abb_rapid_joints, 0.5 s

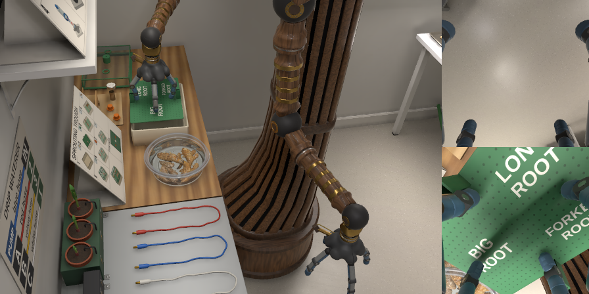R joints 57 56 -114 117 48 -87 -108, 496 -155 923, 2 -1 -100, -100 6 -2, 125, tips 0 -76 180, 90 0 179, 0 69 183, -90 0 179. L joints -17 -1 122 85 1 -86 -15, -43 679 715, 0 0 -100, 0 -100 0, 195, tips 0 110 179, 110 0 179, 0 -110 179, -110 0 179. Torso joints 538. Base. Camera 586 1460 2138, -17 -71 -69, -98 21 2
T_ROB_R: MoveAbsJ [57.0,56.4,-114.3,117.3,48.0,-86.9,-107.6], vmax, fine, tool0;
T_ROB_R: g_MoveTo 124.6;
T_ROB_R: Set_thumb [0.0,-75.6,180.4];
T_ROB_R: Set_index [89.8,0.1,179.2];
T_ROB_R: Set_middle [-0.1,68.7,182.8];
T_ROB_R: Set_ring [-89.7,0.1,179.0];
T_ROB_L: MoveAbsJ [-17.1,-1.1,121.9,85.3,0.9,-85.7,-14.9], vmax, fine, tool0;
T_ROB_L: g_MoveTo 195.4;
T_ROB_L: Set_thumb [0.0,109.7,178.9];
T_ROB_L: Set_index [109.8,0.0,178.8];
T_ROB_L: Set_middle [0.0,-109.8,178.8];
T_ROB_L: Set_ring [-109.8,0.0,178.8];
Set_torso [538.4];
Set_base [0.0,0.0,0.0];

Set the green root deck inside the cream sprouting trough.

T_ROB_R: MoveAbsJ [56.6,54.5,-115.9,116.1,45.7,-86.2,-107.1], vmax, fine, tool0;
T_ROB_R: g_MoveTo 195.4;
T_ROB_R: Set_thumb [0.0,-119.9,168.8];
T_ROB_R: Set_index [90.0,0.0,179.4];
T_ROB_R: Set_middle [0.1,134.8,161.1];
T_ROB_R: Set_ring [-90.4,0.1,178.5];
Set_base [0.1,0.0,0.0];
